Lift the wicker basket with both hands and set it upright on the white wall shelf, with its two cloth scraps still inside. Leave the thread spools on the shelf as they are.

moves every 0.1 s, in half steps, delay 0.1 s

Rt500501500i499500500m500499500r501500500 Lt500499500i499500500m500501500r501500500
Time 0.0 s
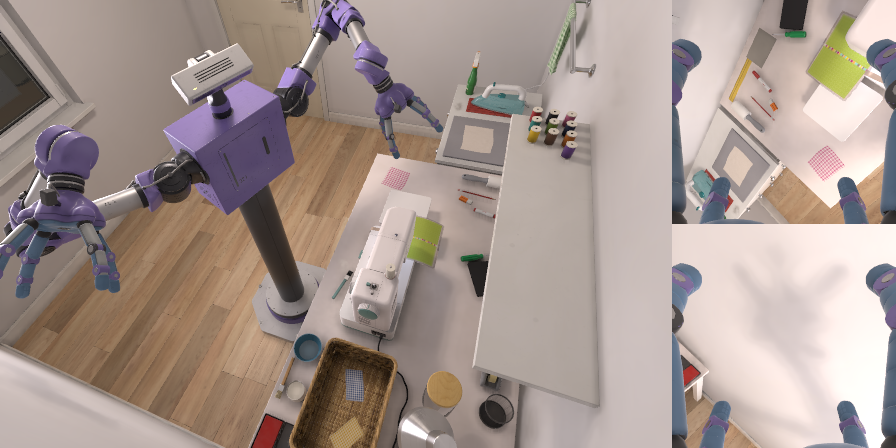C553 R356645331503546411404527511196t500390679i609500679m500609679r391500679 L545710503549585480445512418195t500610679i610500679m500390679r390500679

R505504497502498499500t500512500i488500500m500488500r512500500 L504502495497500504500t500488500i488500500m500512500r512500500
R514512492506494499500 L510502488493500508500i488500500m500512500r512500500
R526522486512490498500t500510499i489500499m500489499r511500499 L516504480488502516500t500490500i489500500m500511500r511500500
R536530483517486498500t500506499i490500499m500490499r510500499 L522508473483502523500t500494500i489500500m500511500r511500500
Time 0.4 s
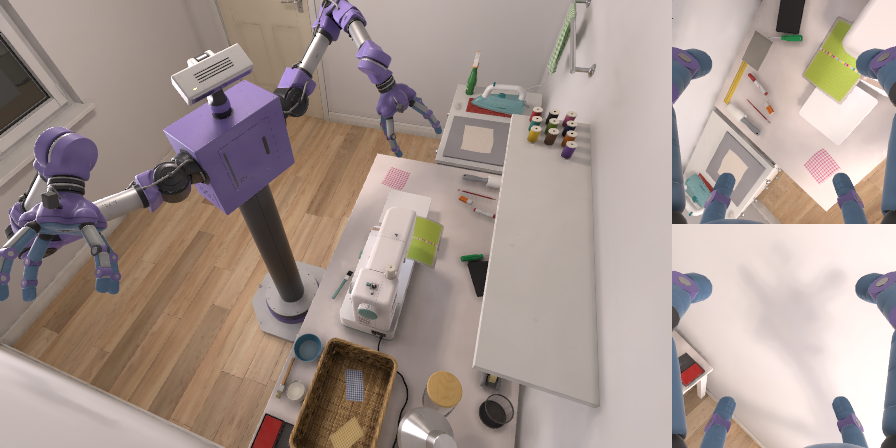C553 R358647330506549413404527509177t500402679i598500679m500598679r402500679 L546711501545586477444507417177t500599679i598500679m500402679r402500679

R550538480520482496500t500505500i489500500m500489500r511500500 L532510462475502529500t500495500i489500500m500511500r511500500
R563548473526476493500t500506500i488500500m500488500r512500500 L539512454469502535500t500495500i489500500m500511500r511500500
R573554470530474488500t500507500i487500500m500487500r513500500 L541514449463500538500t500493500i489500500m500511500r511500500
R576556468531474486500t500508500i488500500m500488500r512500500 L541516449461498537500t500492500i489500500m500511500r511500500
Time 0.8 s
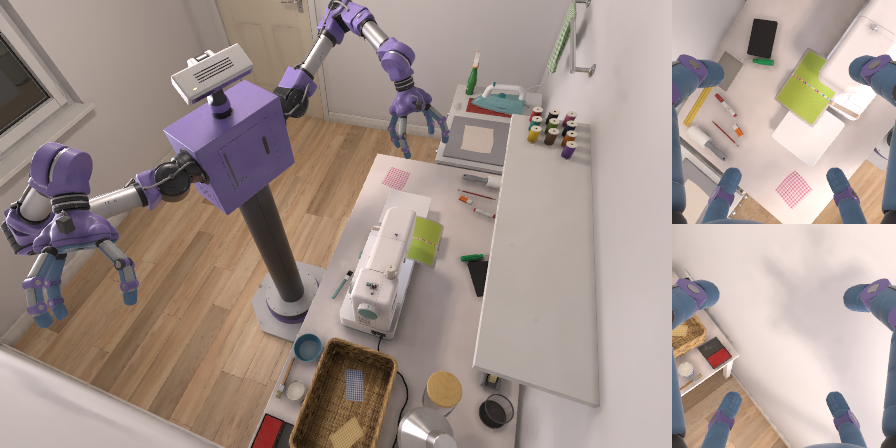C553 R370656326519562424404529500156t500409679i585500679m500585679r415500679 L552713492524589460445479419157t500592679i586500679m500414679r414500679

R577558470531474486500t500508500i488500500m500488500r512500500 L540516452459498533500t500492500i489500500m500511500r511500500
R579560469530474484500t500509500i488500500m500488500r512500500 L540518452458496532500t500491500i489500500m500511500r511500500
R579562469529474482500t500509500i488500500m500488500r512500500 L538520452458494532500t500491500i488500500m500512500r512500500
R579564469528476480500t500510500i488500500m500488500r512500500 L535522454457494530500t500491500i488500500m500512500r512500500
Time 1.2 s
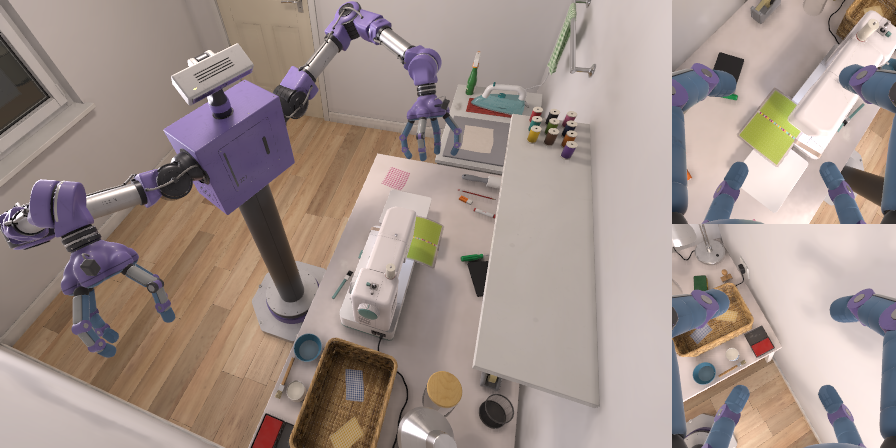C553 R386670320537574444409540492130t500420679i570500679m500570679r430500679 L560717481504577436457444429133t500580679i572500679m500428679r428500679

R579564469529478478500t500510500i488500500m500488500r512500500 L532522458456492528500t500491500i488500500m500512500r512500500
R578566472528480476500t500512500i488500500m500488500r512500500 L529524462455488526500t500491500i488500500m500512500r512500500
R576568473525480475500t500512500i488500500m500488500r512500500 L524524464454484524500t500489500i488500500m500512500r512500500
R574570472524482473500t500512500i488500500m500488500r512500500 L520524465454482524500t500488500i487500500m500513500r513500500
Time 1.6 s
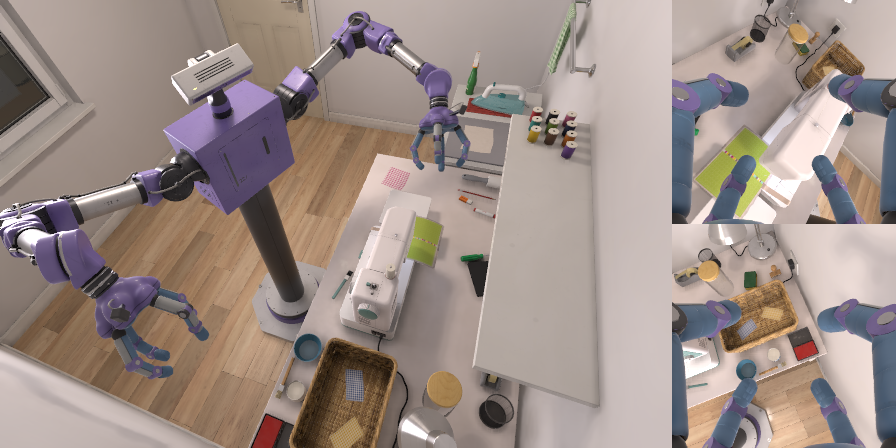C553 R403684315556576468417555488102t500434679i555500679m500555679r445500679 L566721472495554416476418449107t500569679i558500679m500442679r442500679

R569568477523486472500t500512500i488500500m500488500r512500500 L516524471458480523500t500488500i487500500m500513500r513500500
R563568478521490471500t500512500i495500500m500495500r505500500 L512524476461480521500t500487500i494500500m500506500r506500500
R558568481519492472500t500512500i495500500m500495500r505500500 L507522476461478521500t500487500i494500500m500506500r506500500
R555570484518494470500i499500500m500499500r501500500 L506524477463474520500t500487500
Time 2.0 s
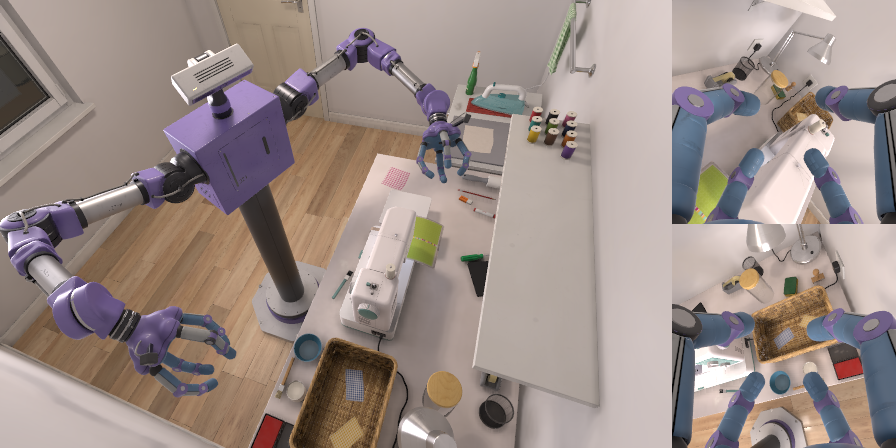C553 R418699310572568486431572491075t500449679i544500679m500544679r456500679 L569724466501527404497404473078t500553679i545500679m500455679r455500679

R552572483517498468500t500504498i489500497m500489497r511500497 L501522477465472519500t500495498i490500497m500510497r510500497
R547572486514500467500t500504500i499500500m500499500r501500500 L498520479467470520500t500495500i498500500m500502500r502500500
R543570491514504467500t500507498i490500497m500490497r510500497 L497522481470470520500t500498500
R535570493513508468500t500500501i504500501m500504501r496500501 L494520480476470522500i503500501m500497501r497500501
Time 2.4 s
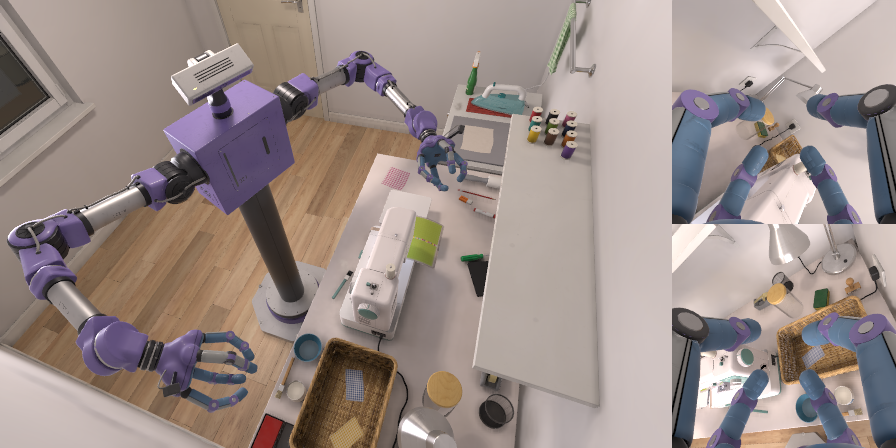C553 R429713308586551494448586500062t500457678i539500678m500538678r462500678 L571728461519504402514401498063t500543679i539500678m500461678r461500678

R529568496512508471500t500500501 L491518480480470522500
R528566497510512472500 L493514479482470521500
R525568500510516472500 L495514478485472524500
R520570503512520471500 L491516475490474524500
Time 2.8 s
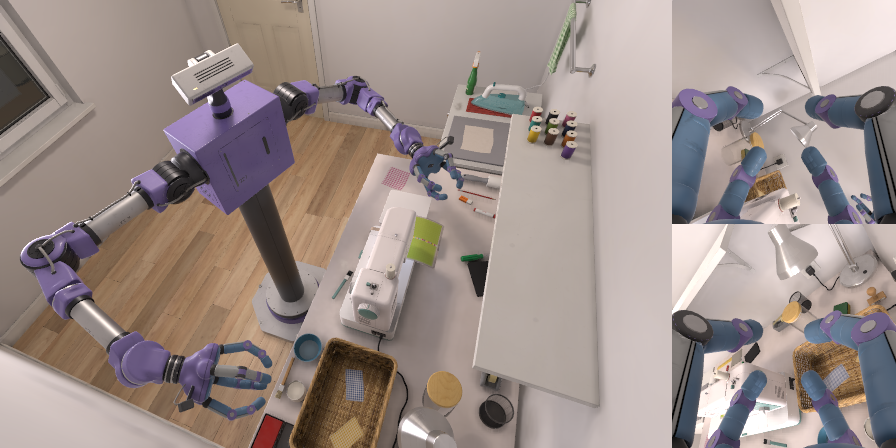C553 R434725307593535492465593509064t500458679i541500678m500541678r459500678 L571732458538496407527405515064t500542679i541500679m500459679r459500679

R518566504510522472500 L491516471494478523500
R514564506508524477500 L496514471495482525500
R511564508510528481500 L496514471497484524500
R507566510512532484500 L495514464499486528500
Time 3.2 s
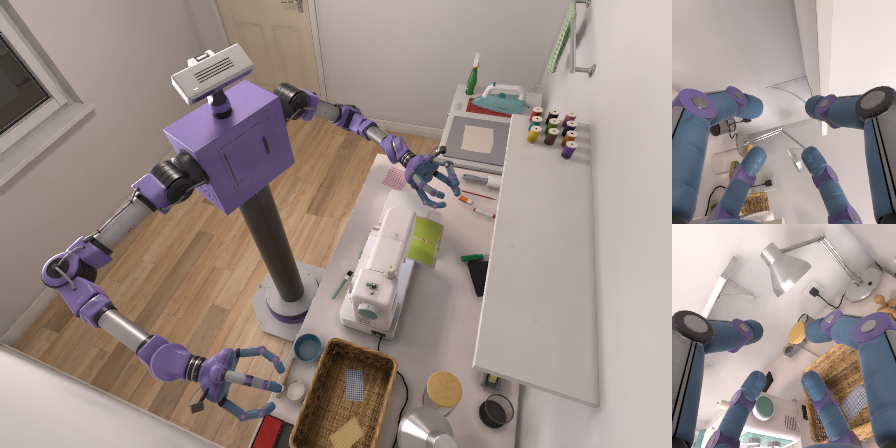C553 R439740307596516478488597521064t500458679i542500678m500542678r458500678 L570736452554500416542413527064t500542679i542500679m500459679r458500679

R506568511514534488500 L496518459501486531500
R506564511514534492500 L496518454504490532500
R506556511512532498500 L494520451505492531500
R506552511516528505500 L496522446509494534500
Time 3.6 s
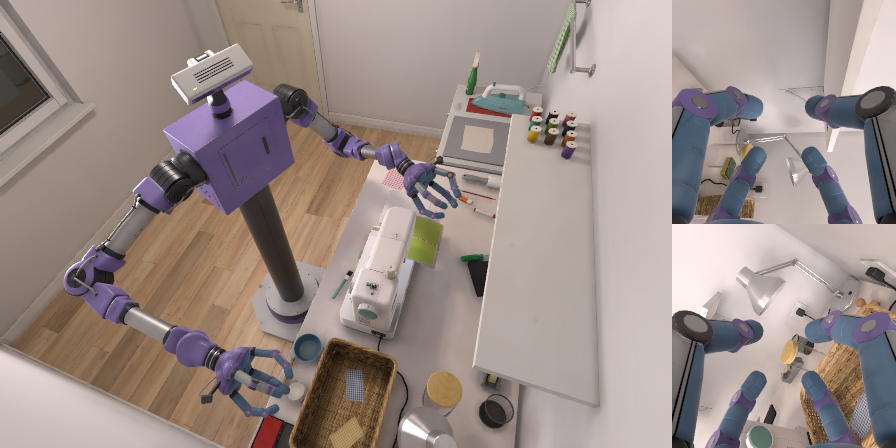C553 R439752308591512459501595531064t500458679i542500678m500542678r458500678 L569739445560512421555422530064t500542679i542500679m500458679r458500679

R505556509523526508500 L495526435512496539500
R504556507524524512500 L493528424514498543500
R503552505526522515500 L492534413516500546500
R502550504530518518500 L489538406518500547500
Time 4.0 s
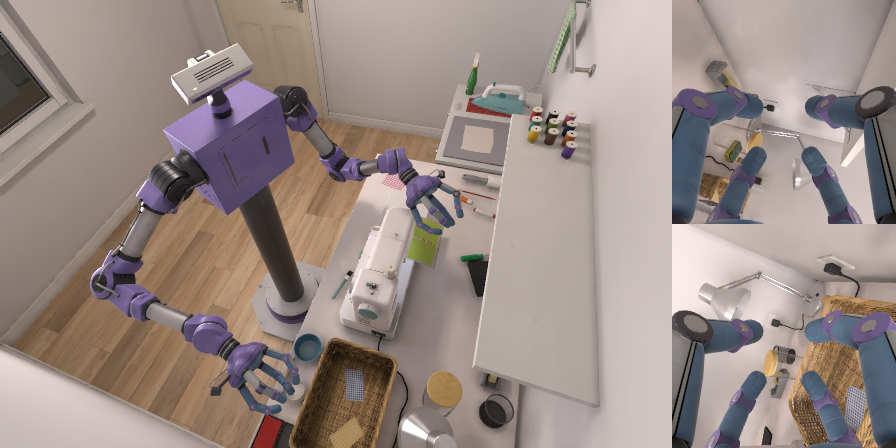C553 R440766310579525444504589545064t500458679i542500678m500542678r458500678 L567747429554537424576441526064t500542679i542500679m500458679r458500679

R501548502534514521500 L487542403521502548500
R501546502535508522500 L481544401522502550500
R503544501535504522500 L479550400522502550500
R501544497536502521500 L473554399521504548500
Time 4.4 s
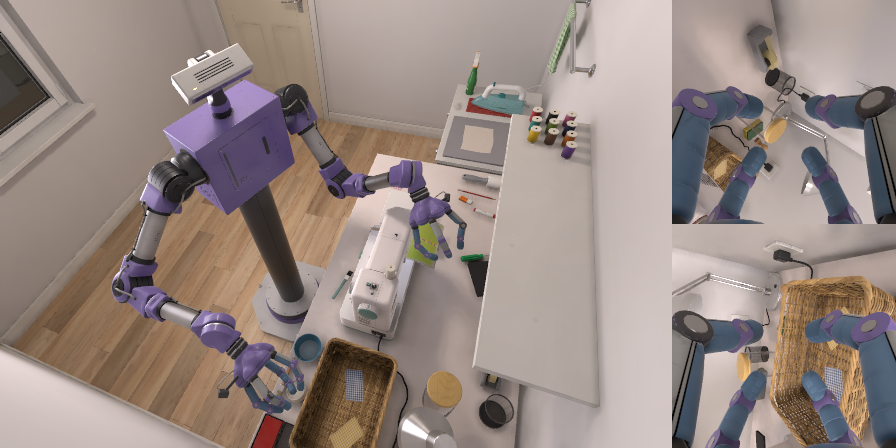C553 R440777310568549446497576565064t500458679i542500678m500542678r458500678 L563757408535563431593468518064t500542679i542500679m500458679r458500679

R501542497537498523500 L471560400521504548500
R501538497537496523500 L469564408518502547500
R501534497535494520500 L466568416513500545500
R501532497536492517500 L464570424509500543500
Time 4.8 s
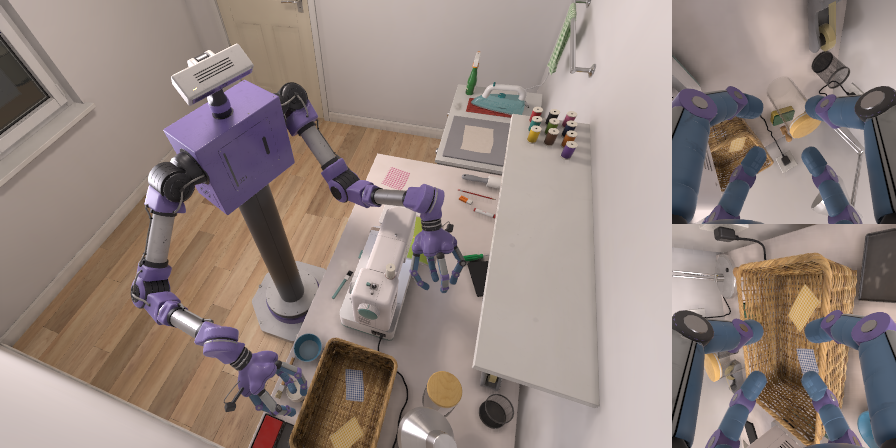C553 R440786310560571463486555583064t500458679i542500678m500542678r458500678 L555771387508580441599500514064t500542679i542500679m500458679r458500679

R500532496536490517500 L461570432507498539500
R502530495534490518500 L458570438504496537500
R501528497534492516500 L460566446502494533500
R501526497531492515500 L465560455500492530500
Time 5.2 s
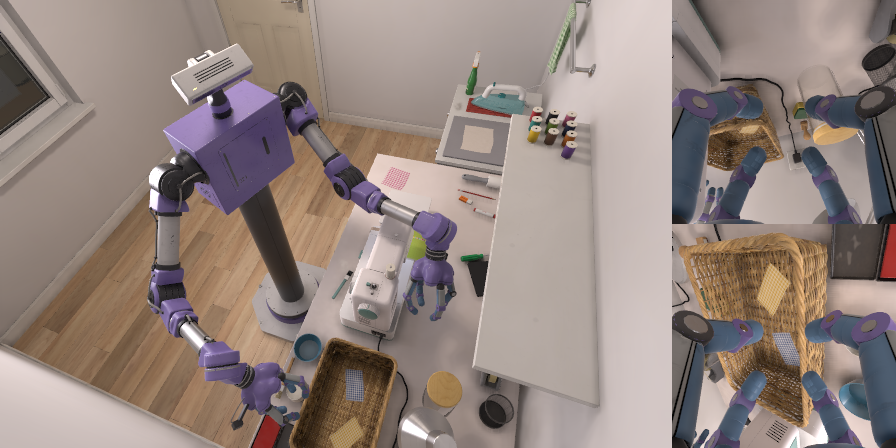C553 R440793311553584487475530592064t500458679i542500678m500542678r458500678 L545785373485583446595527516064t500542679i542500679m500458679r458500679

R501522497526492511500 L470550466500492525500
R502514499523492508500 L476542476499492519500
R501510502515494508500 L483532484500494513500
R501506502510496506500 L488524490500496509500
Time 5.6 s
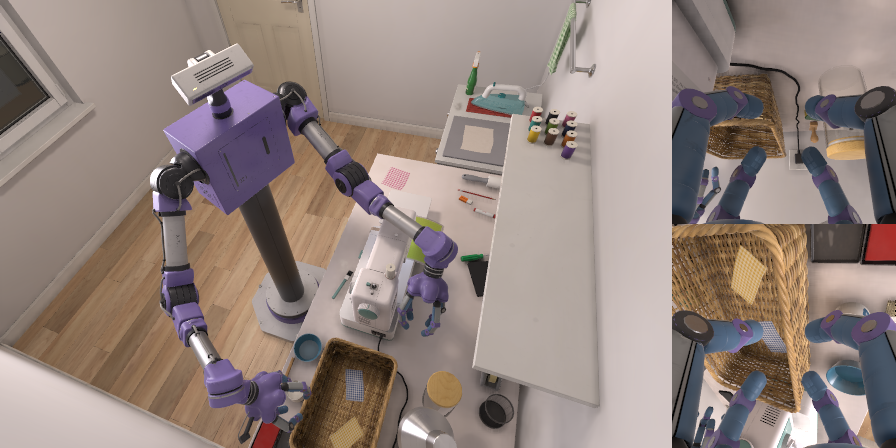C553 R440797311548588505469512594064t500458679i542500678m500542678r458500678 L538794367475580446589542520064t500542679i542500679m500458679r458500679

R501504502506498503500 L495510496
hold
L502502499
hold
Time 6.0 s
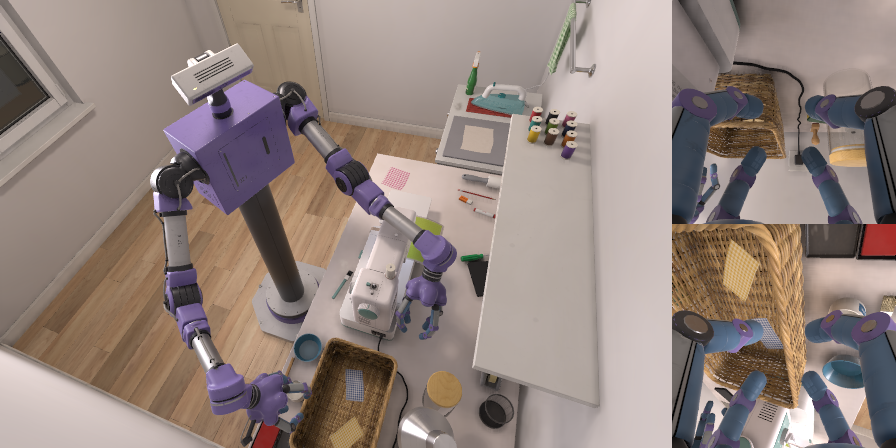C553 R440798311545589511467506594064t500458679i542500678m500542678r458500678 L536797365472579446587545522064t500542679i542500679m500458679r458500679

hold
R507514501497498499500t500505500i496500500m500496500r504500500
R514528501497496499500
R520546503t500505500i496500500m500496500r504500500 L500500500
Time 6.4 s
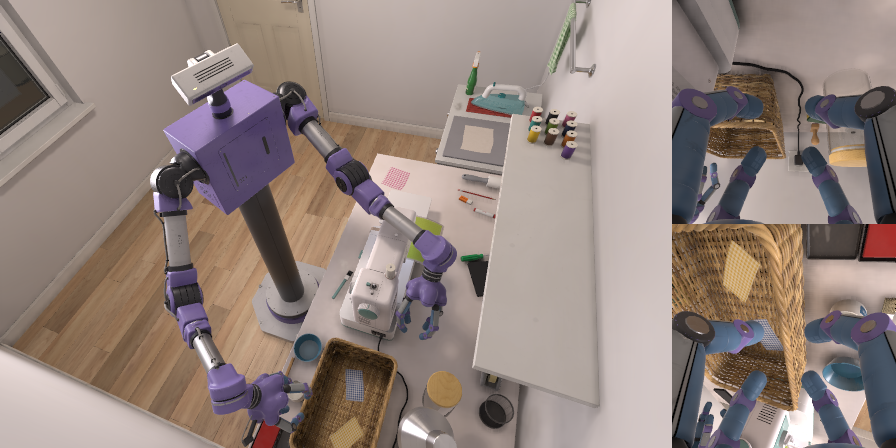C553 R441800311545589510466507594060t500461679i540500678m500540678r460500678 L536797365472579446587545522064t500542679i542500679m500458679r458500679

R520554503497498499500t500505500i496500500m500496500r504500500
R516554505t500505500i496500500m500496500r504500500
R512546505498502501500t500505500i496500500m500496500r504500500
R508534502t500505500i496500500m500496500r504500500
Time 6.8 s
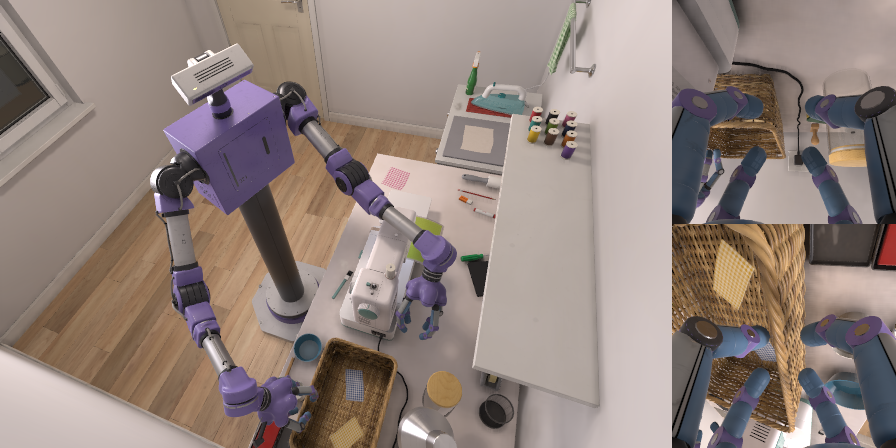C553 R445811312545589510465507593049t500467679i535500678m500535678r465500678 L536797365472579446587545522064t500542679i542500679m500458679r458500679

R505524502t500505500i496500500m500496500r504500500
R503512501t500505500i496500500m500496500r504500500
R500504500t500505500i496500500m500496500r504500500
Rt500505500i496500500m500496500r504500500
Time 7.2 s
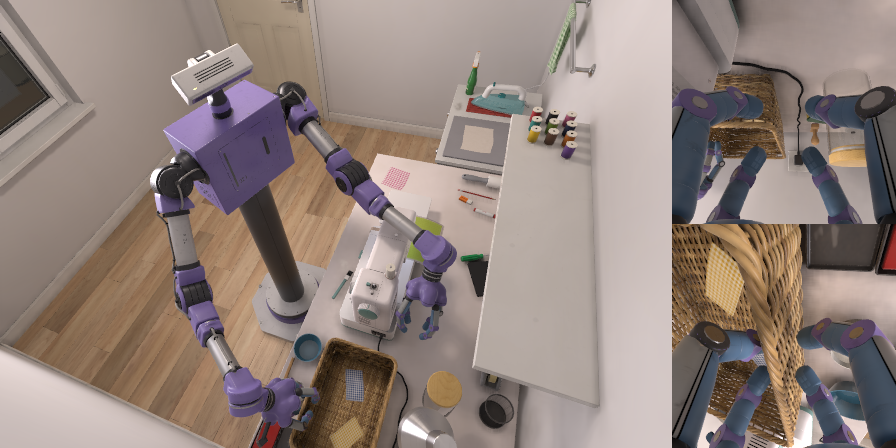C553 R446815312545589509465508594039t500473679i531500679m500531679r469500679 L536797365472579446587545522064t500542679i542500679m500458679r458500679

Rt500505500i496500500m500496500r504500500
Rt500505500i496500500m500496500r504500500
Rt500505500i495500500m500495500r505500500
Rt500505500i495500500m500495500r505500500
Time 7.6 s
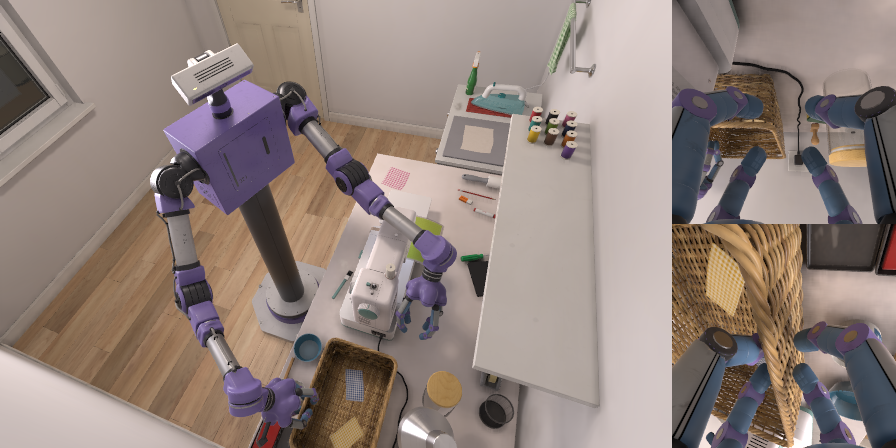C553 R446815312545589509465508594027t500480679i526500679m500526679r474500679 L536797365472579446587545522064t500542679i542500679m500458679r458500679

Rt500505500i495500500m500495500r505500500
Rt500505500i495500500m500495500r505500500
Rt500501500i495500500m500498500r505500500
Rt500500499i499500500m500500499r505500500
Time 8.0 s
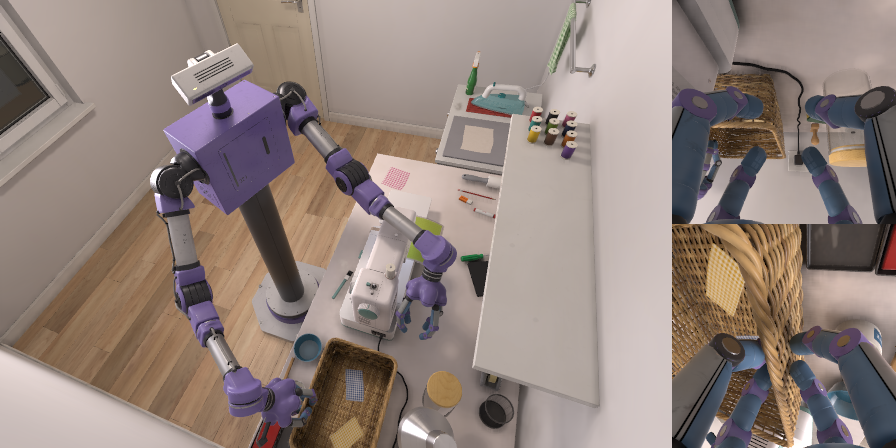C553 R446815312545589509465508594018t500485680i521500679m500522679r480500679 L536797365472579446587545522064t500542679i542500679m500458679r458500679

Rr505500500
Rr505500500
Rr506500500
Rr504500500
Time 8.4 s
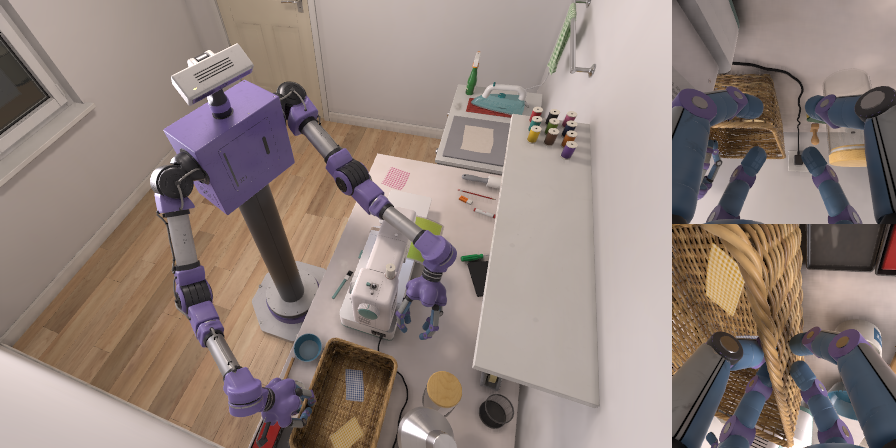C553 R446815312545589509465508594019t500484679i521500679m501522678r485500680 L536797365472579446587545522064t500542679i542500679m500458679r458500679

Rt500509495i487500493m499489494r512500492
Rt500517490i475499485m499477487r523501484
Rt500522485i467499478m499469480r530501476
Ri471495481m497473483r529503479
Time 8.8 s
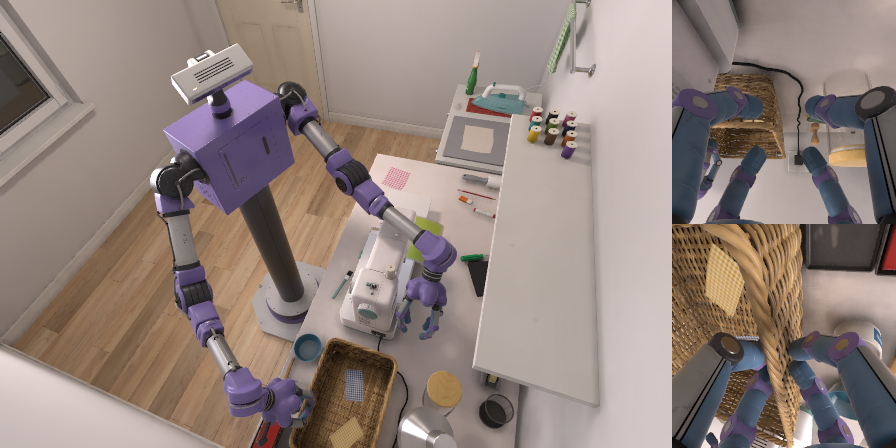C553 R446815312545589509465508594011t500486678i516504677m504517676r489498678 L536797365472579446587545522064t500542679i542500679m500458679r458500679

Ri474493482m494476484
R500498500t500520487i474492482m493477485r528504479
Ri474491482
hold
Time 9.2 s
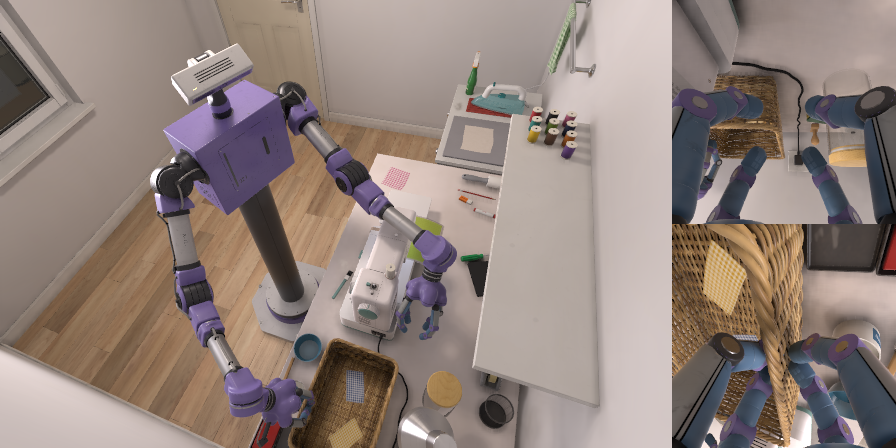C553 R446816312544589510465507593009t500487677i515505676m504516675r489498677 L536797365472579446587545522064t500542679i542500679m500458679r458500679

R503498501i474489483m492477485r528505479
R510498502
R521498505i474488482m491477485r528506479
R531498511500498496500
R539498513i474486483m490478485
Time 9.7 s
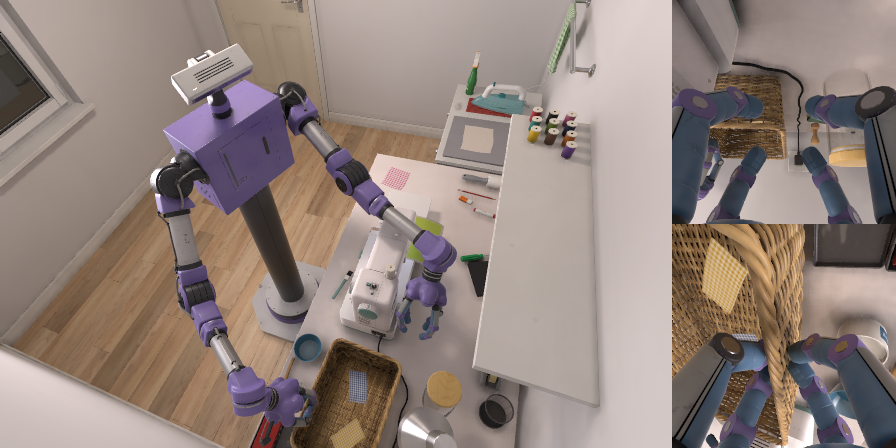C553 R448815313544589510465507593009t500487677i515505676m504516675r489498677 L536797365472579446587545522064t500542679i542500679m500458679r458500679

R544498515499496498500
R549498515499496498500i475484482r529508478
R551498516498496496500
R549498515498496496500
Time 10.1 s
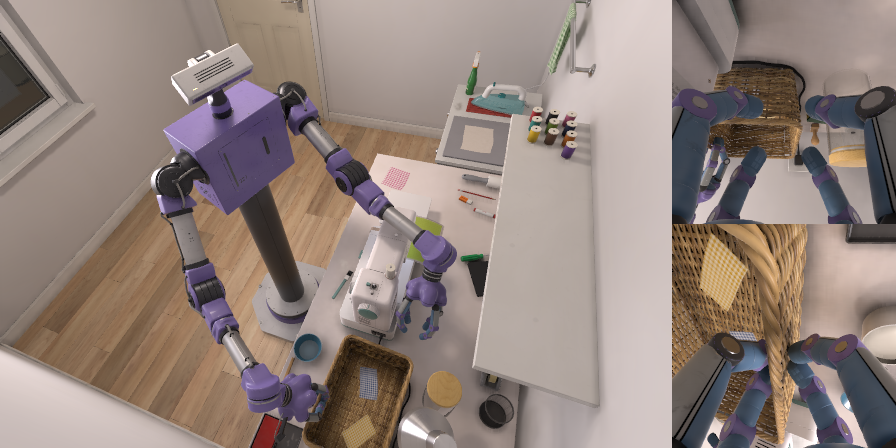C553 R458816316543589511462507592009t500487677i515505676m503515675r489497677 L536797365472579446587545522064t500542679i542500679m500458679r458500679

R544498515t501521486i475482482m489479486r529509478
R535496511501498497500
R525498509500498496500
R516498505t501521486i475481482m488479486r529510478
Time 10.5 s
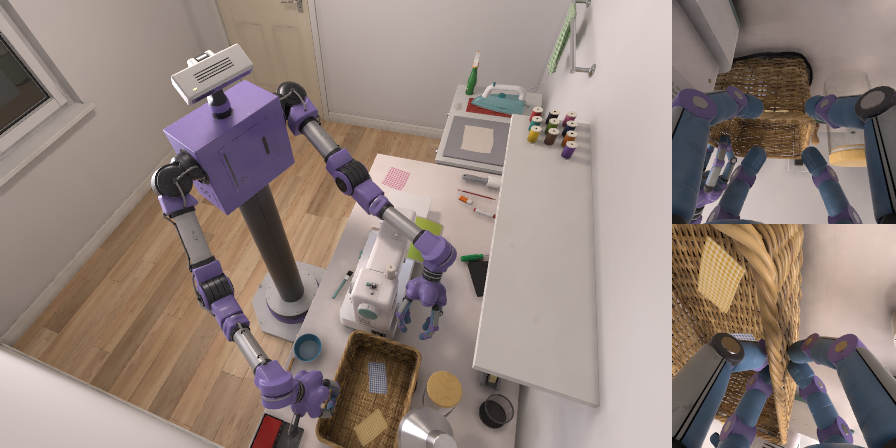C553 R466815319543589513460506591009t500487677i515505676m504515675r489498677 L536797365472579446587545522064t500542679i542500679m500458679r458500679

R508500502
R503498501t501521485i475479482
Rt501521485m488480486r529511477
Rt501521485m487480486
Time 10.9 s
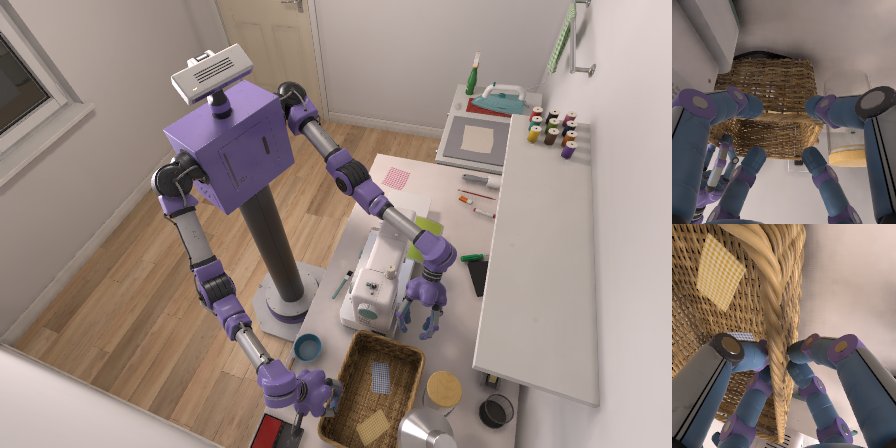C553 R468815319544589512460507591008t500487677i515505676m503515675r489498677 L536797365472579446587545522064t500542679i542500679m500458679r458500679

Rt501520486
Rt501520486r529512477
Rt501520486m486480486
Rt501520486
Rt501521486 Lt500498500i498500500m500502500r502500500
Rt501521486m485479486 L497504490497498499500t500495500i495500500m500505500r505500500
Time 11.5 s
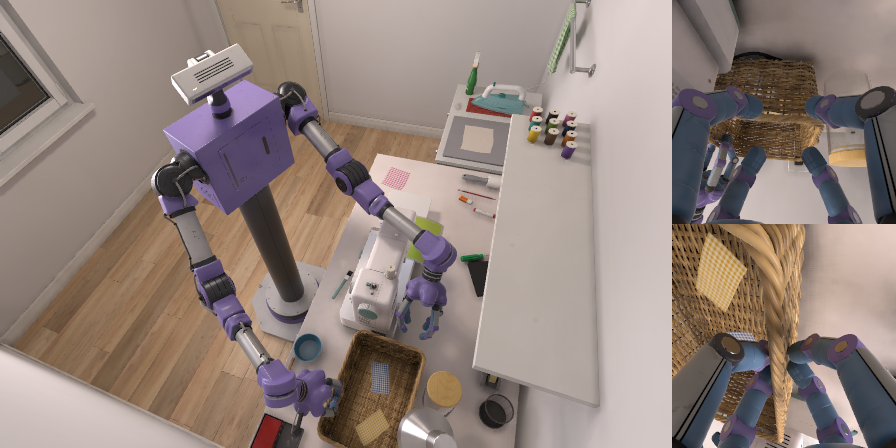C553 R468815319544589512460507591008t500488677i515505676m503515675r489498677 L536797365472579446587545522064t500542679i542500679m500458679r458500679

Rt501521486i476479483r530513477 L492512477494498494500t500495500
Rt501520486 L486526460491498487500t500495500i495500500m500505500r505500500
Rt501520486 L483540448488498482500t500495500i495500500m500505500r505500500
Rt502520486m484479486 L486550453487498480500t500495500i495500500m500505500r505500500
